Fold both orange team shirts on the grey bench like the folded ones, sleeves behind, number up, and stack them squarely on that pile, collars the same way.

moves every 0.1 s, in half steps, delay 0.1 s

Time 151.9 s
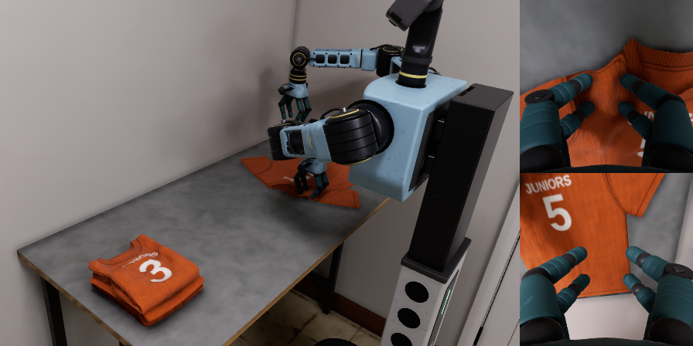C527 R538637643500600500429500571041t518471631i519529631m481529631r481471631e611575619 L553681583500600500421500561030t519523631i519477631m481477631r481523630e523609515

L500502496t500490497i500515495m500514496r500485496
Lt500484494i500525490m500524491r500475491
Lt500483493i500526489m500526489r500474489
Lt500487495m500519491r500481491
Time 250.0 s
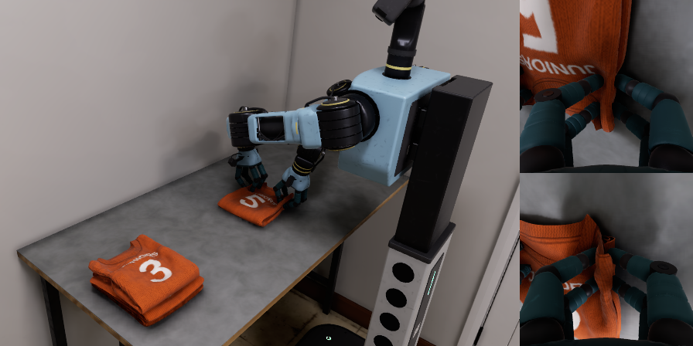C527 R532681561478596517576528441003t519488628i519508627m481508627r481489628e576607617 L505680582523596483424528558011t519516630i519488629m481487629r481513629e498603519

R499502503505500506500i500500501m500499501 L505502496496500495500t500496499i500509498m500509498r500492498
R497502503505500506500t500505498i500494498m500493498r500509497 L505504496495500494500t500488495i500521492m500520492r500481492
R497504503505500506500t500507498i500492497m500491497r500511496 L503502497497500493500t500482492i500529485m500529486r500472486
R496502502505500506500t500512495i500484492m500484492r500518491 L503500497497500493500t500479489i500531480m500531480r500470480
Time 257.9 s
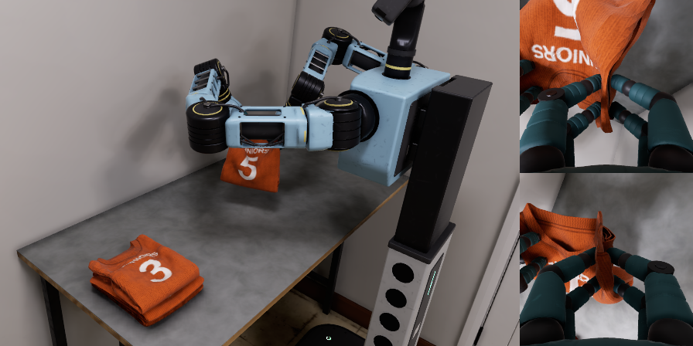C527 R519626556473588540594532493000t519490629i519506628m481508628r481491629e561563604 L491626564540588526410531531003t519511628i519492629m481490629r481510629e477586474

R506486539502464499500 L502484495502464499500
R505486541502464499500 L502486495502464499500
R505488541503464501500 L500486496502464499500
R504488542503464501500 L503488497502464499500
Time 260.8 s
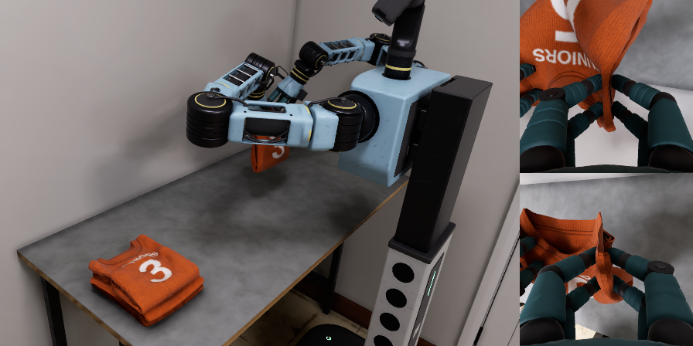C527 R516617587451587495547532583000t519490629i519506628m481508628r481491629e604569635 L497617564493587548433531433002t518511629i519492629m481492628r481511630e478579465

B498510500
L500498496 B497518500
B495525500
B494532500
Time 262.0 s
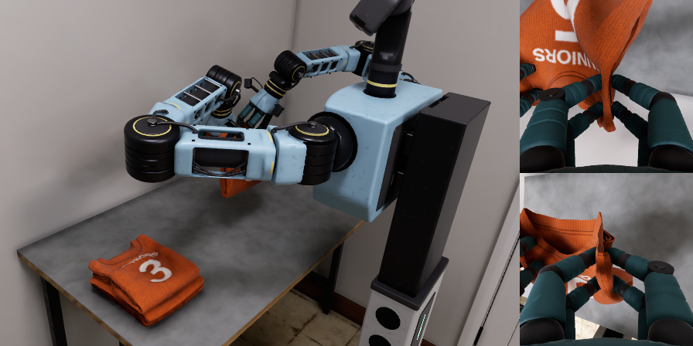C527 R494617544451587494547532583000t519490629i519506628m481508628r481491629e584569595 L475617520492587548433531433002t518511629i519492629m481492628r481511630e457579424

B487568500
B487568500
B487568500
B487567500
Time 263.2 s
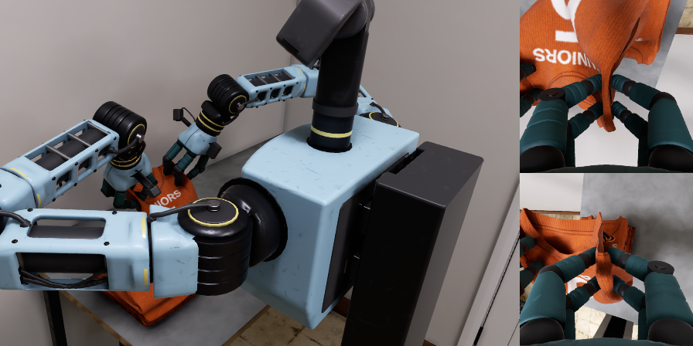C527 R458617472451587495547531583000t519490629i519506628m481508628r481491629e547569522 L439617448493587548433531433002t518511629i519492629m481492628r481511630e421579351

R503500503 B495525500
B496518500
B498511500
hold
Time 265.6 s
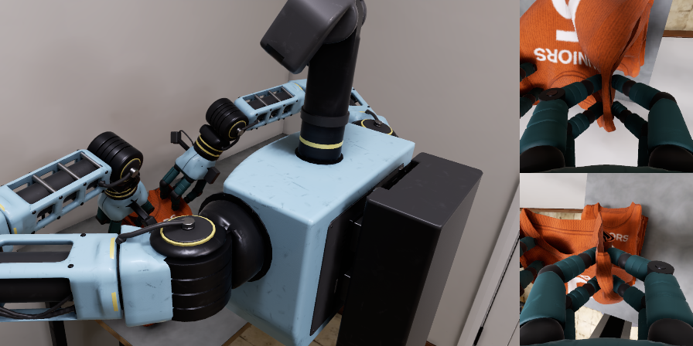C527 R459627463450587495546532583000t519490629i519506628m481508628r481491629e546574512 L440627439492587549432531434002t518511629i519492629m481492628r481511630e415583341

R499536503 L498534501
R495534504 L495534504
R492532506 L492534506
R491530509499500498500 L490530507499500498500
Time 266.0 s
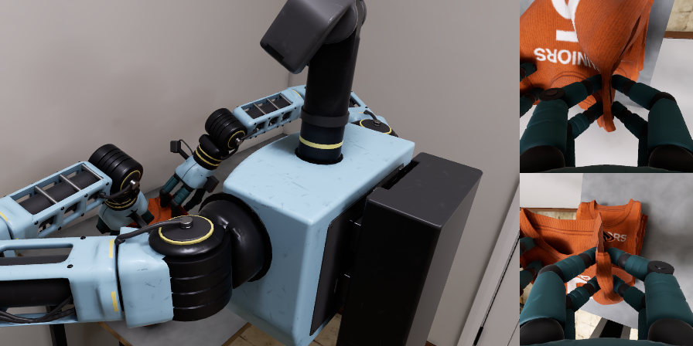C527 R458633463450587495547532583000t519490629i519506628m481508628r481491629e546576513 L440633440492587549432532434002t518511629i519492629m481492628r481511630e416585341

R487526510 L487526510498500496500
R483524512497500497500 L483524512497500497500
R479520516496500495500 L479522516496498495500
R478520519496500495500 L475520518496498495500e498502516
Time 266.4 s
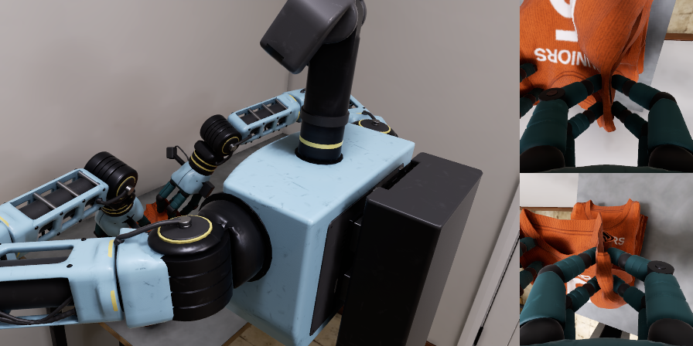C527 R456637465452587494547532582000t519490629i519506628m481508628r481491629e544578512 L438637441493587548433532433002t518511629i519492629m481492628r481511630e416587342

R476520520496500495500 L476520520496498495500e498500521
R477520517496500495500e478502495 L477520517496500495500
R479520516495500494500 L477520517495500494500
R479522516494500492500 L479522516494500492500
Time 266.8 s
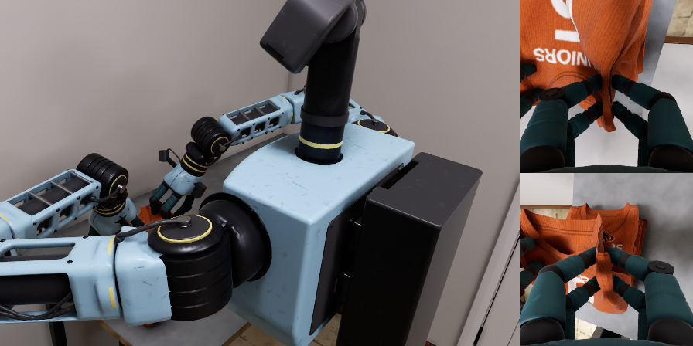C527 R452641468454589492548532581000t519490629i519506628m481508628r481491629e542580512 L433640445496589546434532432002t518511629i519492629m481492628r481511630e415588345

R481524515494500492500 L481524515493500490500
R481524515493500490500 L482526514493498490500
R482526514491500491500 L482526514493498490500
R482526514491500491500 L482526514493500490500
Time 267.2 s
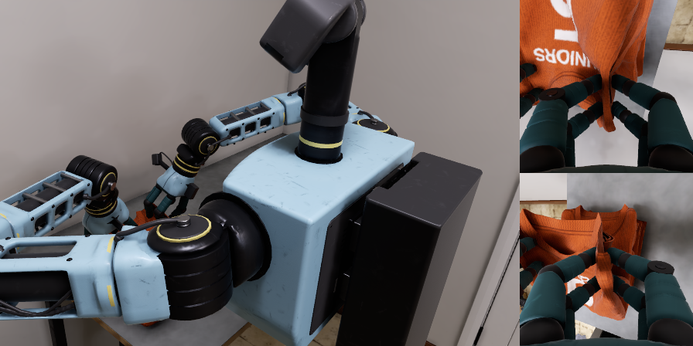C527 R448645471459591488550533580000t519490629i519506628m481508628r481491629e539580511 L430645447501591543435533431002t518511629i519492629m481492628r481511630e415589348

R484528514491500491500 L483526512492500488500
R486528513493500490500 L485528511491500489500
R487530510492500488500 L487530510491498489500
R489530509491500489500 L489530509491498489500
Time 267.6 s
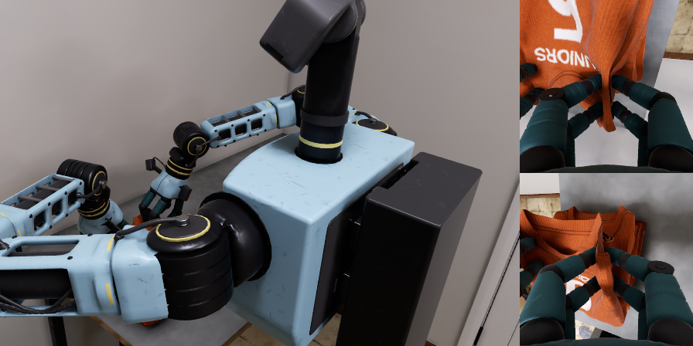C527 R446649473465592484552534578000t519490629i519506628m481508628r481491629e535583510 L427649449506592538437534430002t518511629i519492629m481492628r481511630e416591352

R489530509491500489500 L489530509491498489500
R491532509491500489500 L488530508491500489500
R491532509492500488500 L491532509490500487500
R492532508492500488500 L492534506490500487500
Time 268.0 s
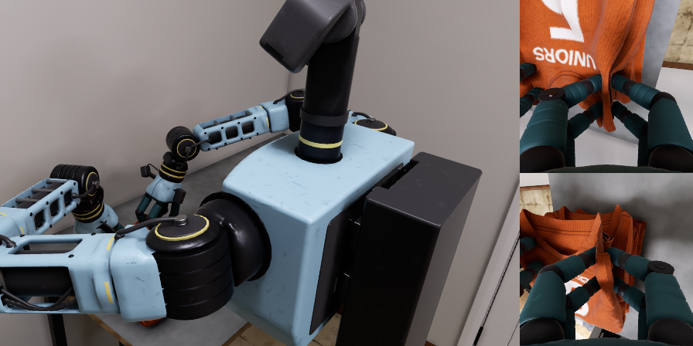C527 R444654475471593479554534577000t519490629i519506628m481508628r481491629e532585509 L425654451512594533440534428002t518511629i519492629m481492628r481511630e416593356

R494530505491500489500 L494532505492500488500
R495526504491500491500 L495528504493500490500
R496522502492500492500 L497522503494498492500
R498516501495500494500 L499516503495498494500
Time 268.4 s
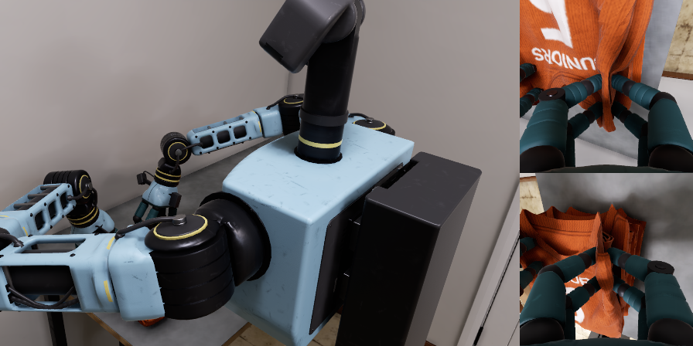C527 R443659476477594475556534575000t519490629i519506628m481508628r481491629e528588507 L424660452519594529442534426002t518511629i519492629m481492628r481511630e417595360

R500510500
L500504500
hold
hold
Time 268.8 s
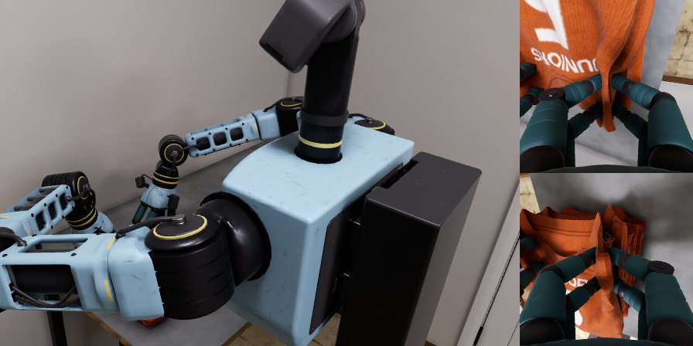C527 R442661476479594473557534574000t519490629i519506628m481508628r481491629e527590507 L424661452521594527443534425002t518511629i519492629m481492628r481511630e418597362

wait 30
L501498497
R503498501502500499500i500470478m500468478r500533476 L500498496498500501500t500477487i500534475m500533476r500464474
Rt500521488i500472481m500470480r500531479 Lt500478488i500532477m500532477r500465475
R503498503504500498500t500518491i500476485m500474484r500527483 L498498495496500502500t500481490i500529481m500529481r500468479
R505498502t500514494i500482491m500481490r500521489 L498498495496500502500t501485493i500524486m500523487r500474485
R506498504503500497500t499512495i500485492m500483492r500518491 L497498493497500503500t501486494i500521488m500521489r500476487
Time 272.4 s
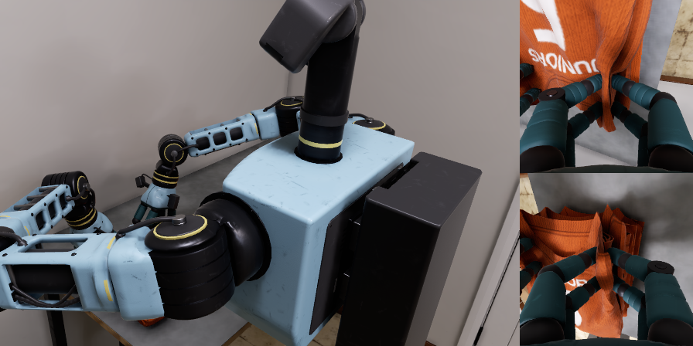C527 R443661477480594474558533575000t519490629i519507628m481508628r481491629e526590506 L424661452520594526443533425002t518511629i519492629m481492629r481511630e418596362

R506498504505500496500t499508497i500490495m500489495r500513494 L497498493497500503500t501490497i500515493m500515493r500482491
R506498504t500498500i500502500m500501500r500500499 L496498491495500504500t501500500i500500499m500501499r500496498
R506498504505500498500t500492502i500511503m500510503r500491502 L496498491t500507502i500490502m500491502r500506501
R507498506505500498500t500490502i500513503m500512503r500489502 L497498493495500502500t500509502i500487502m500488502r500509501
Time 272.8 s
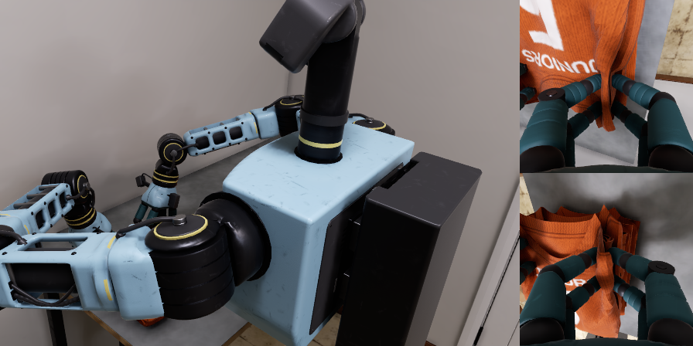C527 R443661477481595476558531575003t519489629i519508628m481509629r481490629e526589506 L423661451518595524442530425005t519512630i519491629m481490629r481512630e417596362

R507498506505500496500t500489502i500515503m500514502r500487502 L497498493495500502500t500511502i500486502m500486502r500511501
R507496506i500508501m500508501r500492501 L499498492495500504500t500507500i500491501m500490501
R506496504503500497500t500495500i500506500m500506500r500494500 L499498492495500504500t500505500i500494500r500506500
R506496504505500498500t500496500i500505500m500505500r500495500 L497498493t500504500i500496500m500496500r500505500
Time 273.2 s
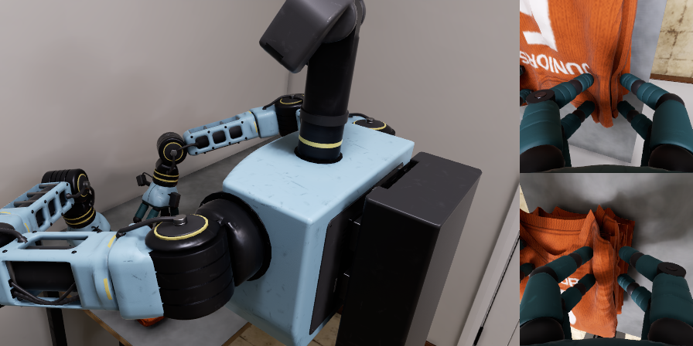C527 R444661478483596478559528576028t519478632i519522631m481522631r481478631e526588506 L422661450517596522441527424029t519523631i519478631m481477631r481522631e417595362

R506498504505500498500 L497496493496500502500i500497500
Rt500497500i500504500m500504500r500496500 L497496493496500502500t500503500i500497500m500497500r500503500
R503498503503500497500i500502500m500502500r500498500
R503498503 L499498494
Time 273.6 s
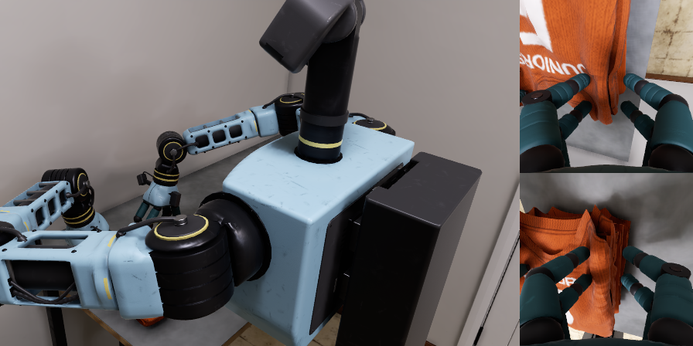C527 R445661479484597480559525577036t519474631i519526631m481526631r481474631e526588506 L421661449516597520441525423036t519527631i519474631m481474631r481526631e417595362

R505498502 L499498494499500503500
R506498504502500499500 L497498493
R508496508 L496496491497500503500
R511494510504500498500 L492496488
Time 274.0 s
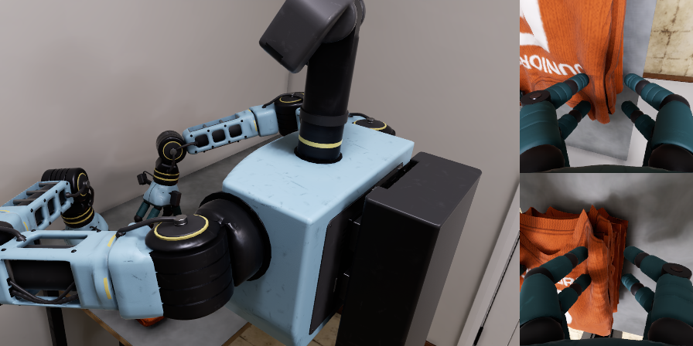C527 R445661480485597481559524577038t519473631i519527631m481527631r481473631e526587506 L421660448515597519441524423038t519527631i519473631m481473631r481527631e417594362

R512494512 L491494484496500502500
R515492513505500498500 L487492482496500502500
R514492516 L487492482497500503500
R514490516505500496500 L487490482495500504500
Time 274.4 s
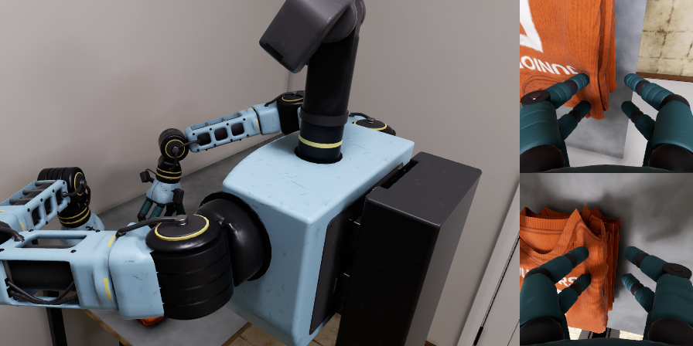C527 R447660482486598483560522577038t519473631i519527631m481527631r481473631e527587507 L419660446514598517441522423038t519527631i519473631m481473631r481527631e417594361

R514490518 L489490481
R516488517503500497500 L489488481495500504500
R515490515503500497500 L489488481
R514490511 L491488484
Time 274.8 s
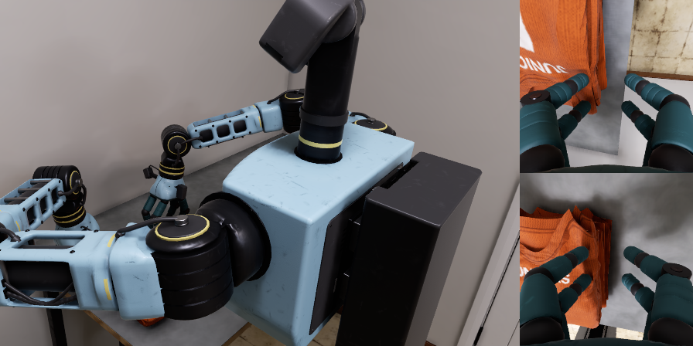C527 R449658485488598485560519578038t519473631i519527631m481527631r481473631e528585508 L417658443512598515440519422038t519527631i519473631m481473631r481527631e416592359

R510490509504500498500 L492492488496500502500
R508492508 L493494490
L497496493
hold
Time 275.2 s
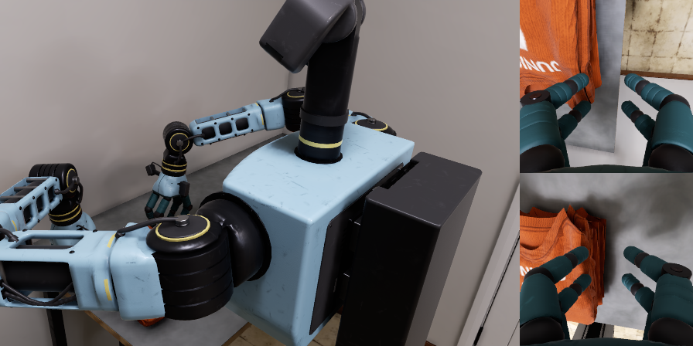C527 R450657487489598486560518578038t519473631i519527631m481527631r481473631e530584508 L415657441511598514440517422038t519527631i519473631m481473631r481527631e416591358

hold
hold
hold
hold
hold
L501498497
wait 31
R502494499t500499500i500501500m500501500r500499500e497494499 L502496499t500501500i500499500m500499500r500501500
R504490500t500497500i500503500m500503500r500497500e496488500 L503490497t500502500i500497500m500497500r500503500
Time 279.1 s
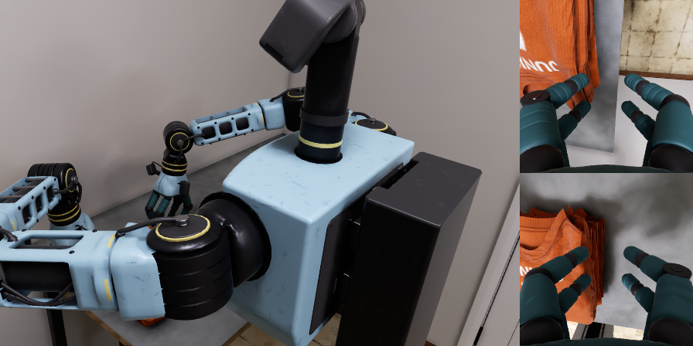C527 R450657487489598486560517578038t519473631i519527631m481527631r481473631e530584508 L415657440511599513440517422038t519527631i519473631m481473631r481527631e416591357

R504482500500498500500e498488501 L502482495e498490496
R505476502t500496500i500505500m500505500r500495500 L503476492t500504500i500495500m500495500r500505500e498486495
R505470502 L503470492
R505468502t500495500i500505500m500505500r500495500 L507470490t500505500i500495500m500495500r500505500
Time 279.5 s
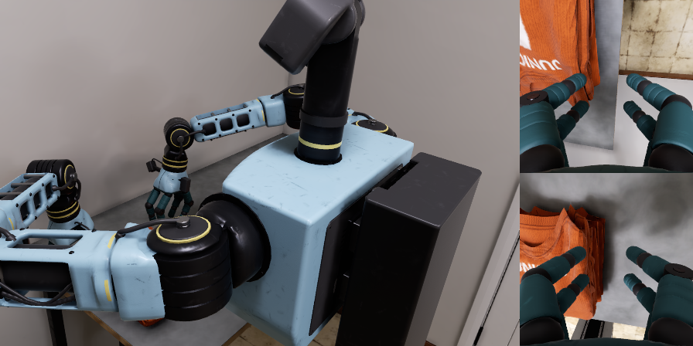C527 R451654487489598486560517578044t519470631i519530631m481530631r481470631e530582509 L415654440511598514440517422044t519530631i519470631m481470631r481530631e416590357

R503466501i500504500r500496500 L507468490503500501500t500504500i500496500m500496500r500504500
R503466501t500495500i500505500m500505500r500495500 L509466490t500505500i500495500m500495500r500505500
R502468499t500496500i500505500m500505500r500495500 L509466490502500499500t500504500i500495500m500495500r500505500
R504468498498500501500t500495500i500505500m500505500r500495500 L511468491t500505500i500494500m500495500r500506500
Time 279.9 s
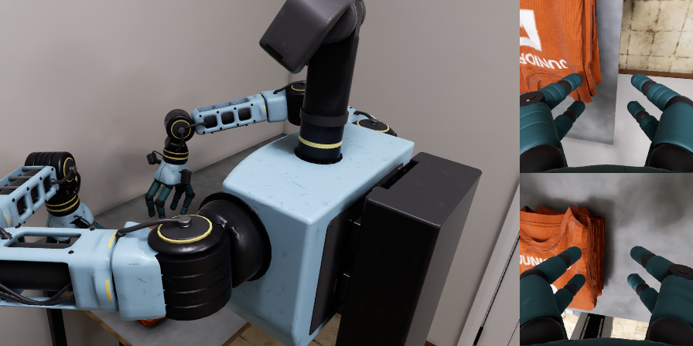C527 R451649488489598486560517578054t519465631i519535631m481535631r481465631e531580509 L416649438510598514440518422054t519535631i519465631m481465631r481535631e415588354

R504468498t500495500i500505500m500505500r500495500 L513468490501500497500t500505500i500495500m500495500r500505500
R503468501496500502500t500495500i500506500m500506500r500494500 L515470489t500505500i500495500m500495500r500505500
R502468499t500495500i500506500m500506500r500494500 L514470487502500499500t500505500i500495500m500494500r500505500
R504470498t500494500i500506500m500506500r500494500 L516470486502500499500t500505500i500494500m500494500r500506500
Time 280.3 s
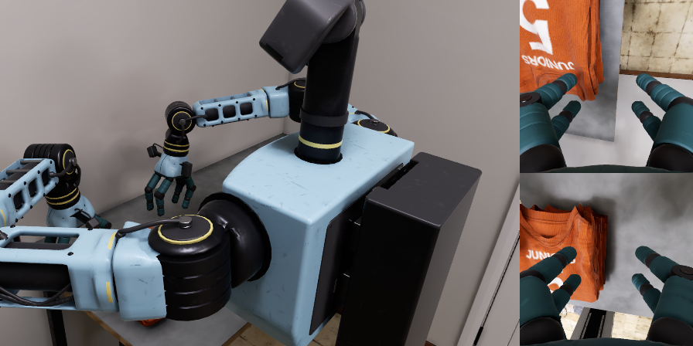C527 R451644488489598485559519578066t519459632i519541631m481541631r481459631e532579509 L417644437511598515440519422065t519541631i519459631m481460631r481541631e415586352

R503470497498500501500t500494500i500506500m500506500r500494500 L515470485t500505500i500494500m500494500r500506500
R504470498t500494500i500506500m500506500r500494500 L517470484501500497500t500505500i500494500m500494500r500506500
R504470498498500501500t500495500i500506500m500506500r500494500 L519470485501500497500t500506500i500494500m500494500r500506500
R504472498t500494500i500507500m500507500r500493500 L519472485t500506500i500494500m500494500r500506500
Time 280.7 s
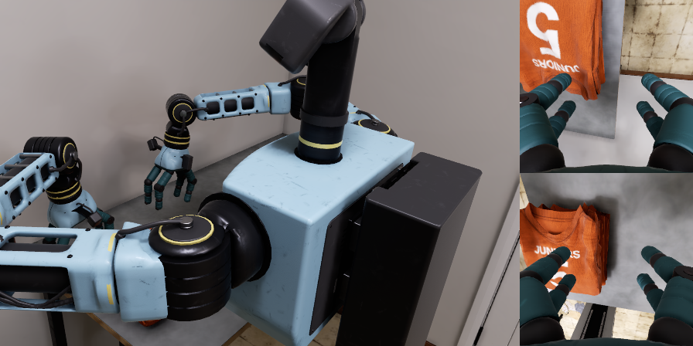C527 R452639488488598484559520578079t519452632i519547631m481547632r481453631e533577510 L420640435512598516440520422078t519547631i519453631m481453631r481547631e415584350

R504472498499500503500 L519472485504500498500t500505500i500494500m500495500r500506500
R504472498499500503500t500494500i500507500m500507500r500493500 L521472484t500506500i500494500m500494500r500506500
R503472497 L522472481t500505500i500495500m500494500r500506500
R503474497496500502500t500494500i500507500m500507500r500494500 L524474480501500497500t500506500i500494500m500493500r500506500
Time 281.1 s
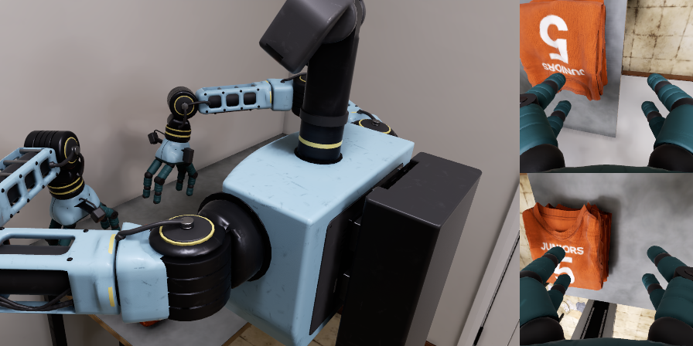C527 R452635488487598483559521578092t519446632i519554632m481554632r481446631e534576510 L423635432513598517440521423091t519554631i519447631m481447631r481553631e415583346

R503476497 L526474480501500497500t500505500i500495500r500505500
R505476498t500494500i500506500m500506500r500494500 L526476480t500506500i500493500m500494500r500506500
R505476498498500501500 L529476481502500499500m500495500r500505500
R505476496t500495500i500505500m500505500r500494500 L529476481502500499500t500505500i500494500m500494500r500506500
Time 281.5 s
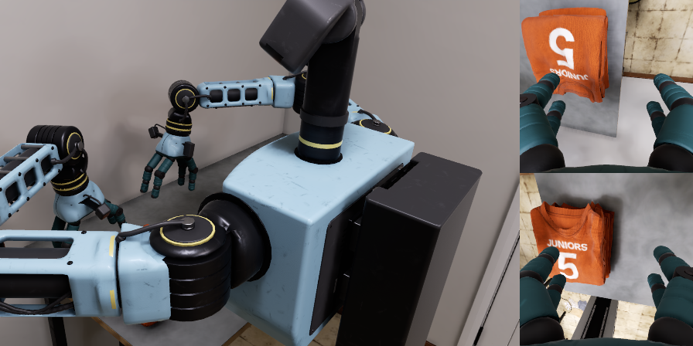C527 R452631487487597482559522578105t519439632i519561631m481561632r481440631e535575510 L427631429513597518441523423105t519561631i519440631m481440631r481560631e415582343

R505478496499500503500 L529478481
R503482497t500497500i500503500m500503500r500496500 L525482482501500497500t500503500i500496500m500497500r500504500
R504486498498500501500i500502500 L521486484t500502500i500498500r500502500
R504490498r500499500 L517490488
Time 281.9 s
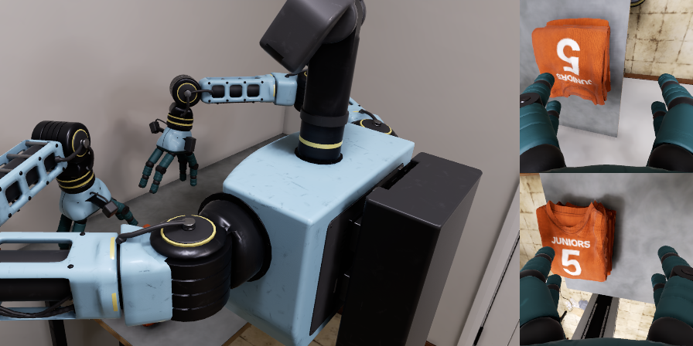C527 R452628487486597482559523577112t519435632i519565631m481565631r481434631e536574510 L431628427514597519441524423112t519565631i519434631m481435631r481566631e416581340

hold
L506496495
hold
R502498499
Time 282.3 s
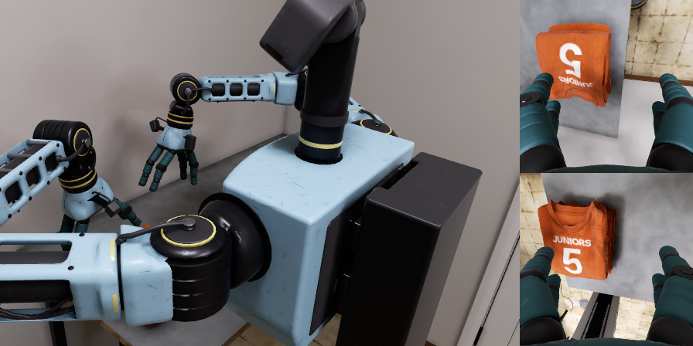C527 R453627487486597481559524577112t519434632i519566631m481566631r481434631e536574510 L432627426515597519441524423112t519566631i519434631m481434631r481566631e416581339

hold
hold
hold
hold
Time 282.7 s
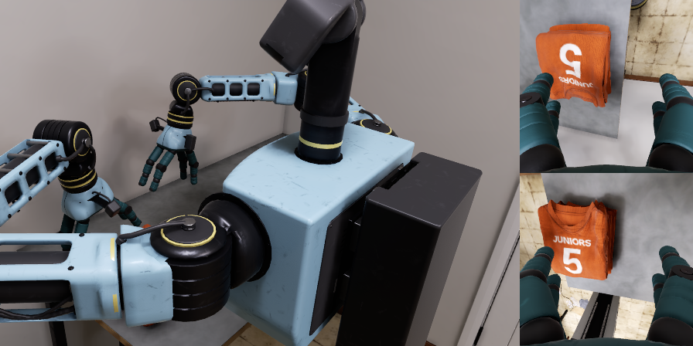C527 R453627487486597481559524577112t519434632i519566631m481566631r481434631e536573510 L432627425515597519441524423112t519566631i519434631m481434631r481566631e416581339

hold
hold
hold
hold
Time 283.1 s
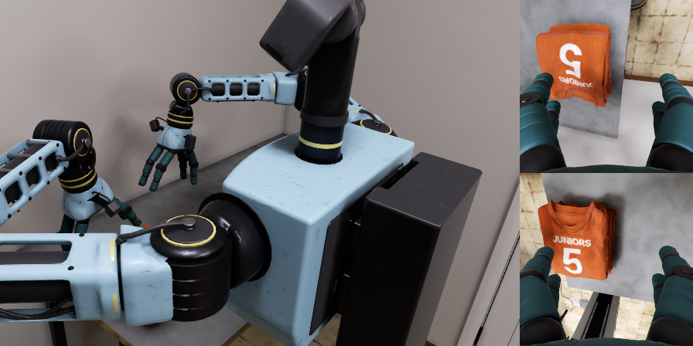C527 R453627487486597481559524577112t519434632i519566631m481566631r481434631e536573510 L432627425515597519441524423112t519566631i519434631m481434631r481566631e416581339

done
